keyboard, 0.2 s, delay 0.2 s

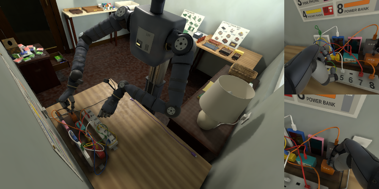R -362 728 509, 26 87 -42, -73 -10 -67, 0, tips 15 39 124, 16 55 126, 7 45 62, -10 43 55, -22 42 50. L -173 704 484, -49 87 -5, 20 17 97, 13, tips 17 -27 107, 17 -66 107, 6 -44 74, -10 -40 66, -22 -39 60. Base. Camera 856, 9 72 69, 99 -12 0

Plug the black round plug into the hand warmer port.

R> f5 L> x1
